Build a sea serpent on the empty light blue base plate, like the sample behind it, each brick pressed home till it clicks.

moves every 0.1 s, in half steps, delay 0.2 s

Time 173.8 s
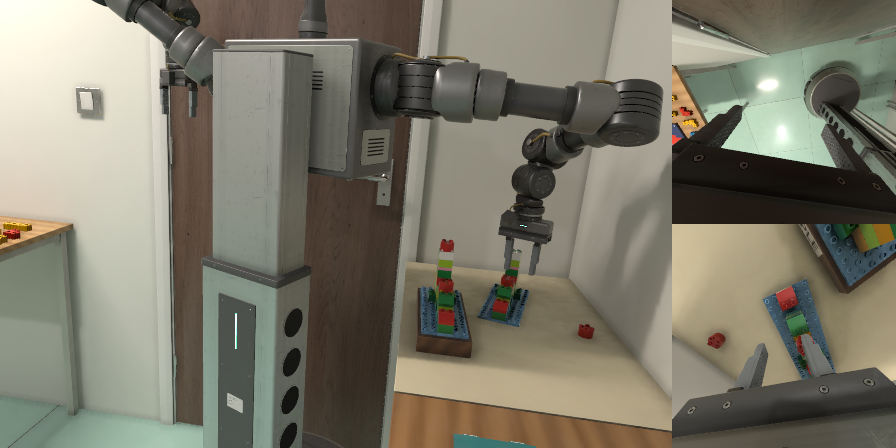C514 R616598537500600500426500567048e629503484 L382526640500600500583500444110e354444586

R584544442500556500500
R580556446500554500500
R575562449500552500500
R571562450500548498500
R560556458500536498500
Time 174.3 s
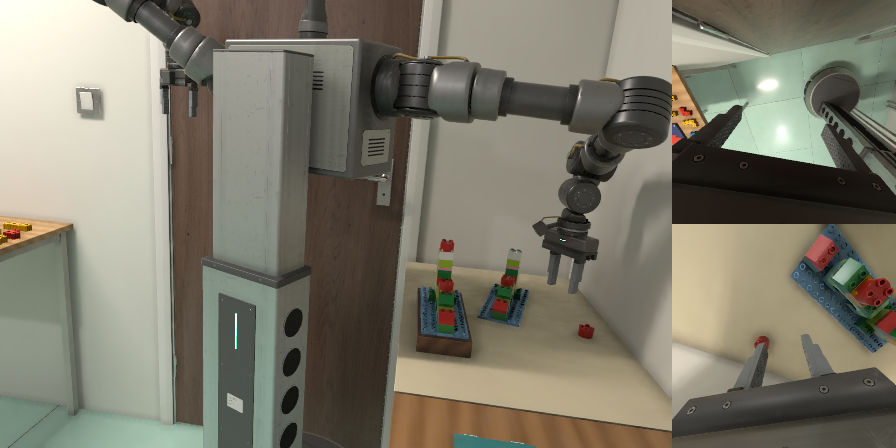C514 R638609523499600500469500595048e626504475 L382525640500600500583500444110e354444586

R547544468500524498500
R527526481
R511510492
hold
hold
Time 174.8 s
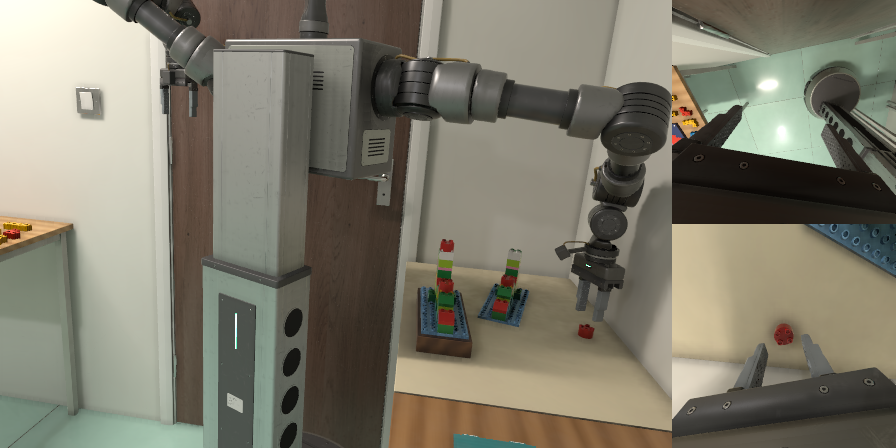C514 R647617517500600500483500598048e626507476 L382525640500600500583500444110e354444586

hold
R500514500
R500530500e507506517
R498542498e507510521
R500544500e508512523
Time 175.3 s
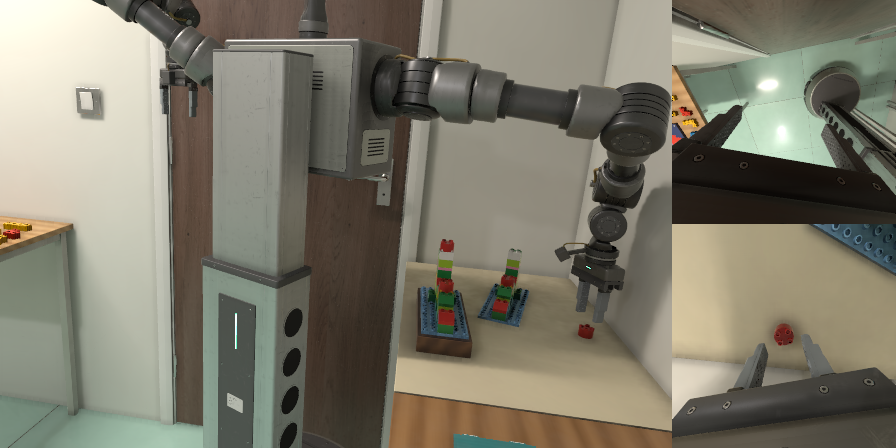C514 R647619517500600500482500598048e626507477 L382525640500600500583500444110e354444586

R500538500e505514517
R500530500e505512517
hold
hold
hold
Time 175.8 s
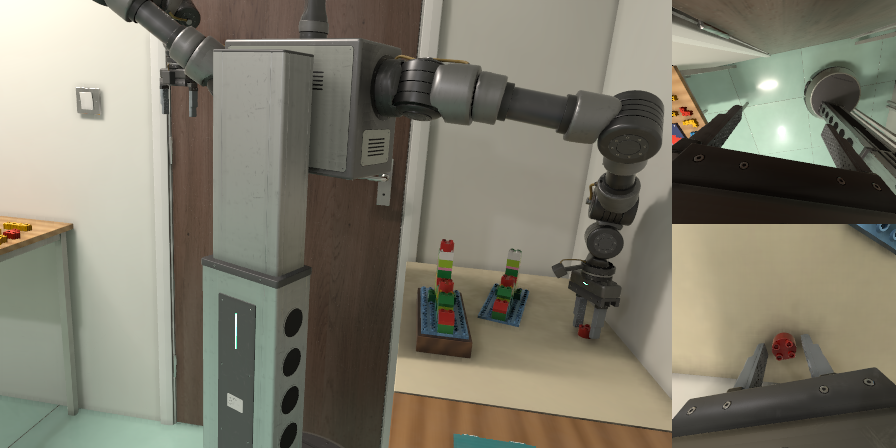C514 R647627517500600500482500598048e628510482 L382525640500600500583500444110e353444586

R500500500502500500460
R500500500502500500460
R500500498500500500460
R500500500500500500462
R500500500
hold
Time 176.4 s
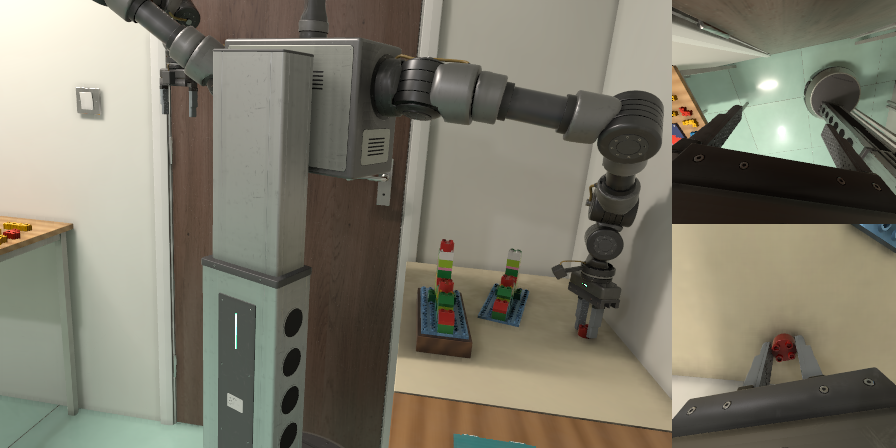C514 R647627517500600500482500598030e628510481 L382525640500600500583500444110e353444586

hold
hold
R500474500
R497446505498496500500
R490420524496484501500
R479414548494470499500
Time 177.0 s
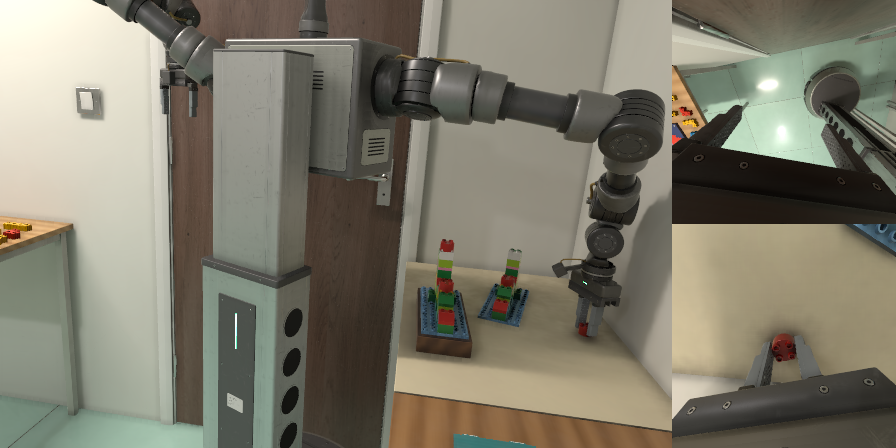C514 R646621518500600500481500598030e627508479 L382525640500600500583500444110e353444586

R469418570492462499500
R465428583489458498500
R462438589488454500500
R462440591488452500500e529478589
R460442590488452502500e524476597
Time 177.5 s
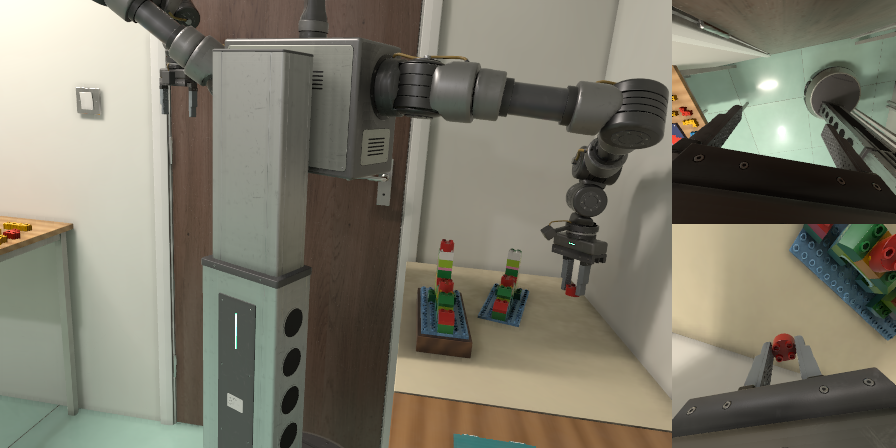C514 R639604533503600494453506588030e630504486 L382525640500600500583500444110e353444586

R460442588488454502500e521466604
R458446590488456502500e515452615
R458450592488456502500e507442629
R459460596488458504500e497446632
R459472596488460504500e487456634
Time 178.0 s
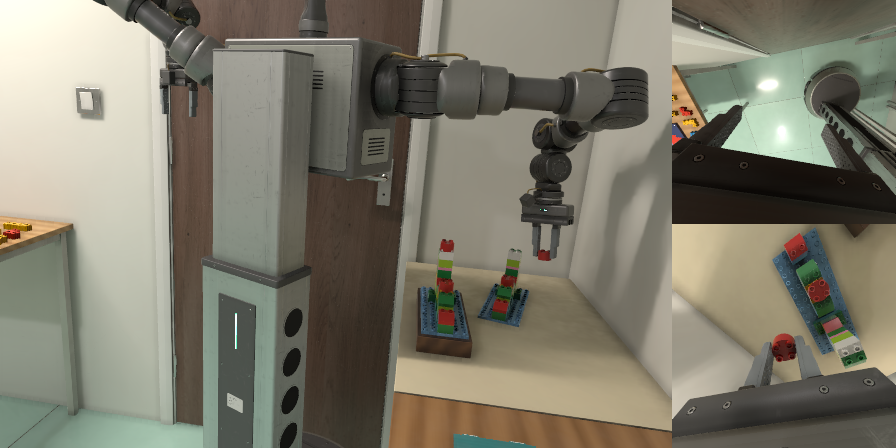C514 R629591555505599486423513563030e634495512 L382526640500600500583500444110e353444586

R463494583492470503500e482478616
R470508566494480503500
R482512537
hold
hold
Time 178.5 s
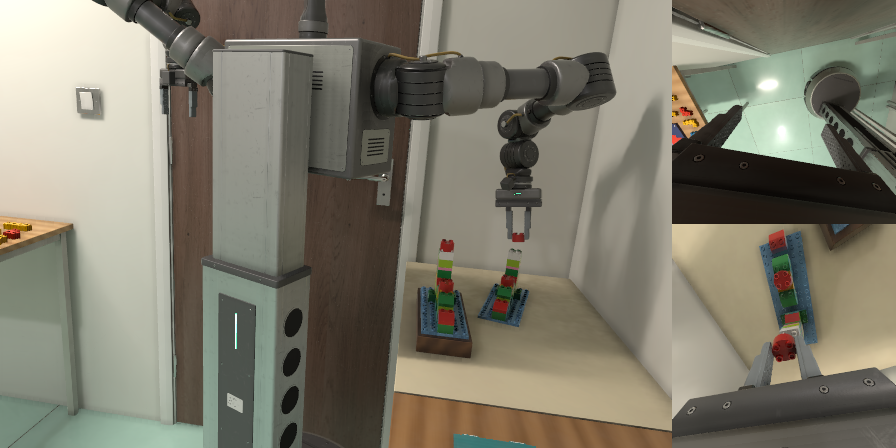C514 R621589573507598481411515543030e630490537 L382526641500600500583500444110e354444586

hold
hold
R500508502500498500500
R502518502500496500500
R502522500
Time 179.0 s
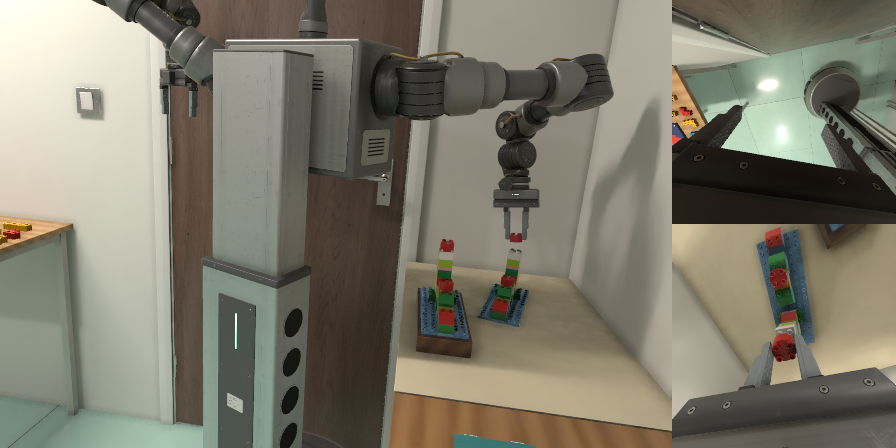C514 R621589573507598481411514543030e630490537 L382525640500600500583500444110e354444586

R502522500
R500516500
R500512500
R502504498
R501502496
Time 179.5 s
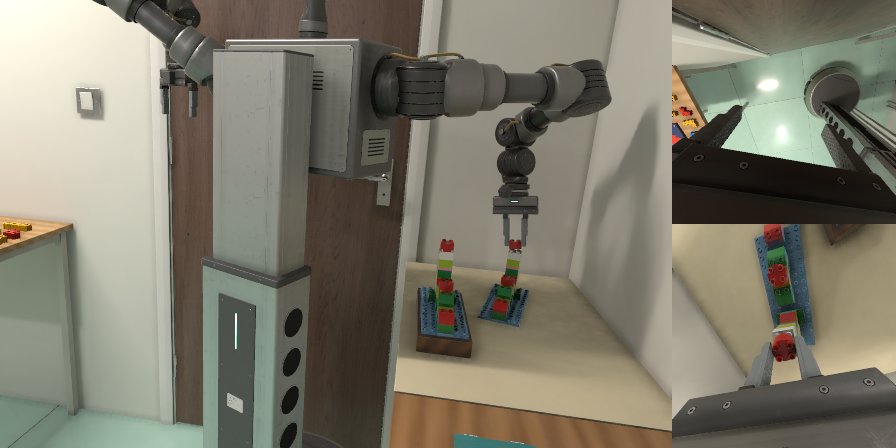C514 R621594573507598481410514542030e630493538 L382525640500600500583500444110e354444586

R503500491
R503500491502500502500
R503500491511500504500
R501500494519500507500
R501502496526500508500
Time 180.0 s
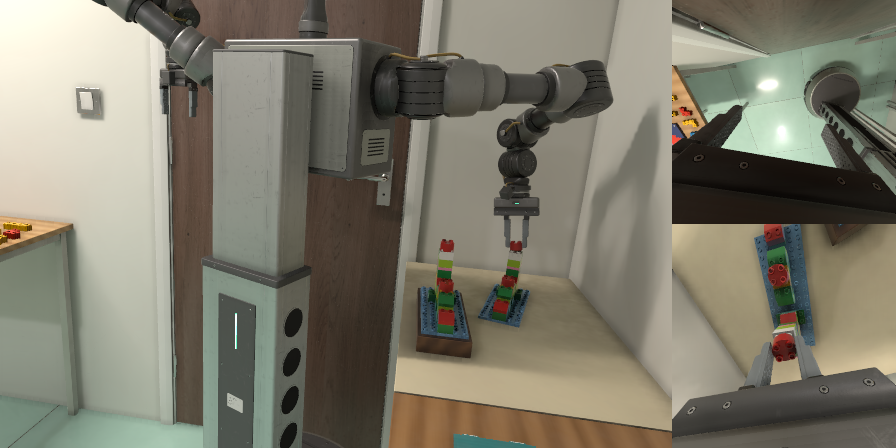C514 R622594572506598484410512542030e631493534 L382526640500600500583500444110e354444586

R501504496526500508500
R501510496517500505500
R502514498509500503500
R500520500
R500522500
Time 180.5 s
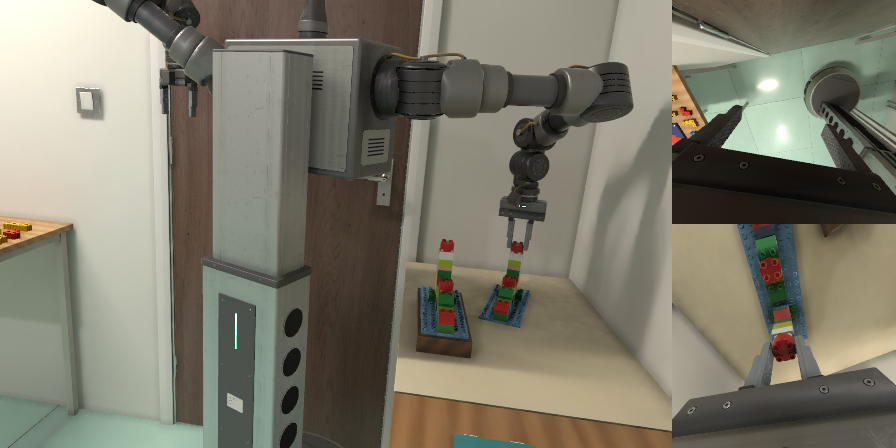C514 R622595571501600500410500543030e634495520 L382525640500600500583500444110e354444586

hold
hold
R500510498
R500504498500500502511
R500502498
hold
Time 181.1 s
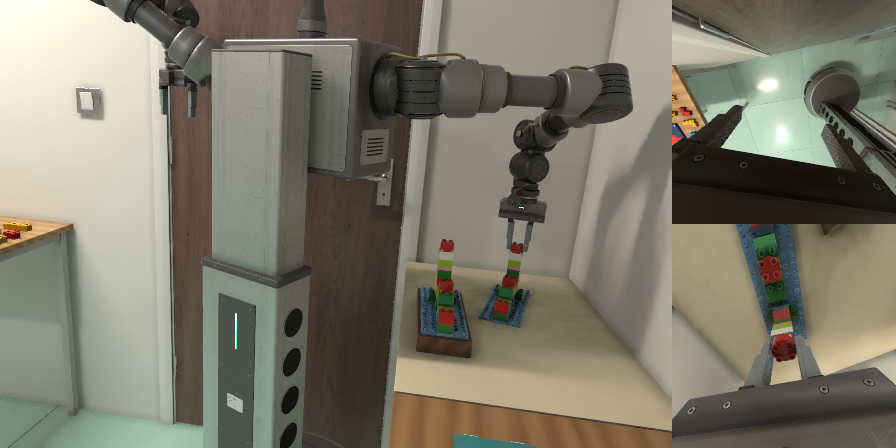C514 R622595571501600500410501543030e634496519 L382526640500600500583500444110e353445586

R500500500
R500494500
R498470502
R492444503500496500539e497466496
R470426515500488500500e496452511
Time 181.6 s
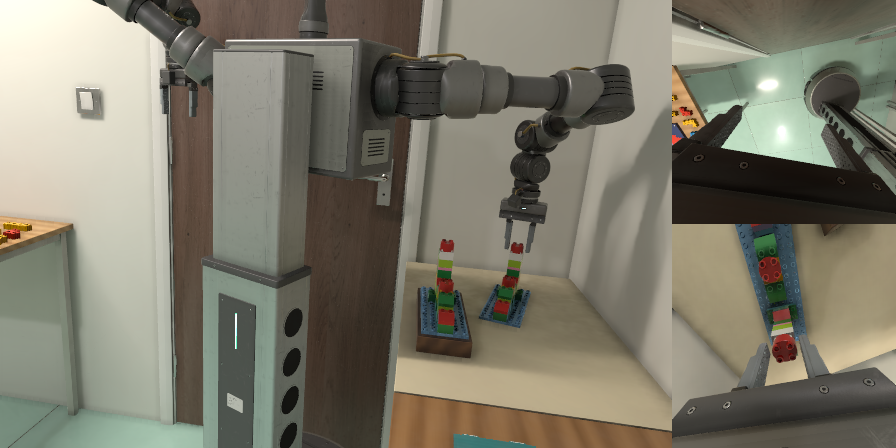C514 R622594571500600501410500543041e634495519 L382525640500600500583500444110e354444586

R442424528498482500500
R418436542498476500500
R405450550498474500500
R399464551500472500500e480470588
R401474551500474500500e475470593
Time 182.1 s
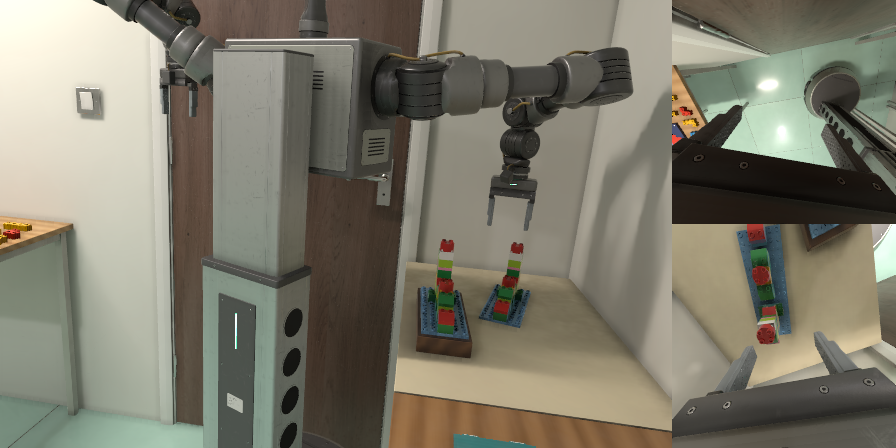C514 R610579577500600500405500531080e632485528 L382525640500600500583500444110e353444586

R414484542500480500500
R430490534500488500500
R459496521500494502500
R483500507
hold
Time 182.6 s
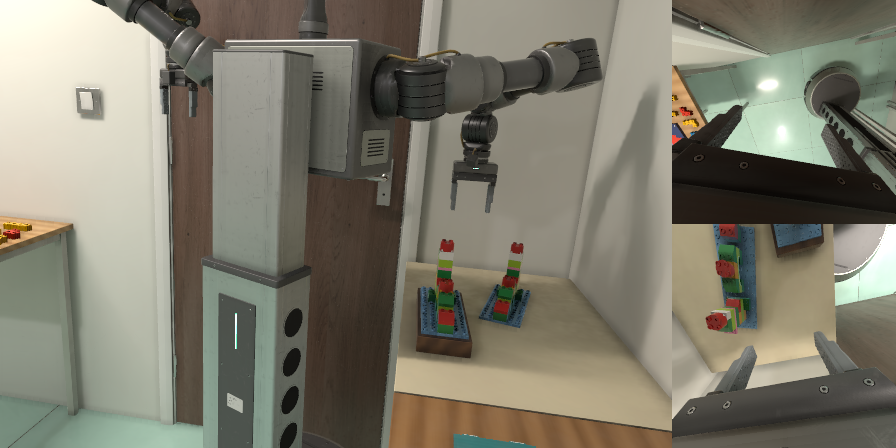C514 R589574587501600500401501515080e626480546 L382525640500600500583500444110e354444586

hold
hold
hold
hold
hold
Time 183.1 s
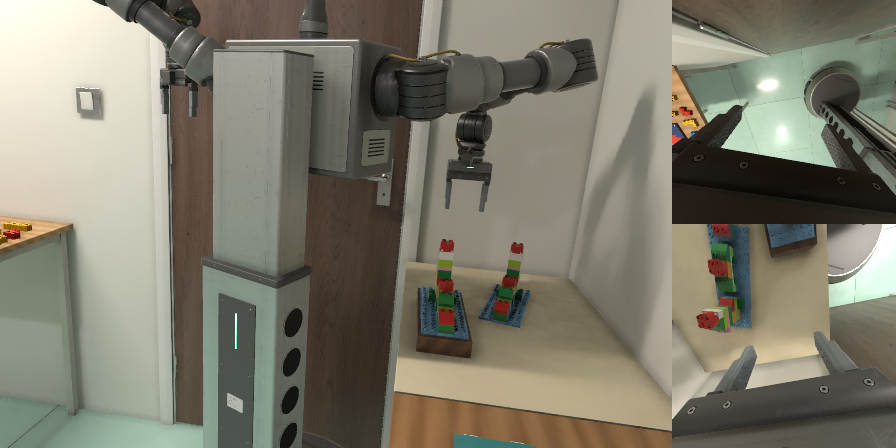C514 R588574587500600500401500515080e626480546 L382525640500600500583500444110e354444586

hold
hold
hold
hold
hold
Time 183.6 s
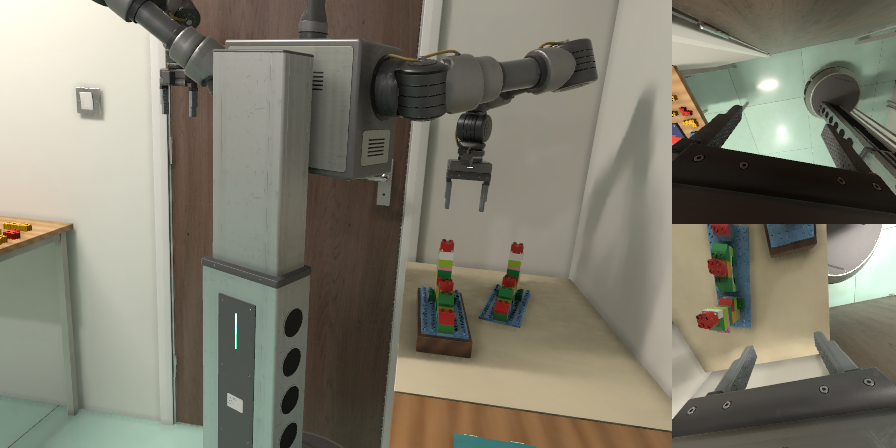C514 R588574587500600500401500515080e626480546 L382525640500600500583500444110e354444586

hold
hold
hold
hold
hold
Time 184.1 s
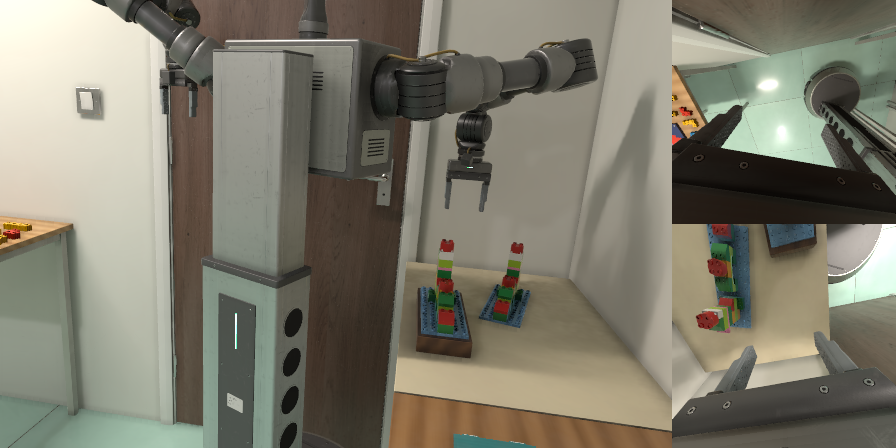C514 R588574587500600500401500515080e626480546 L382525640500600500583500444110e354444586

done
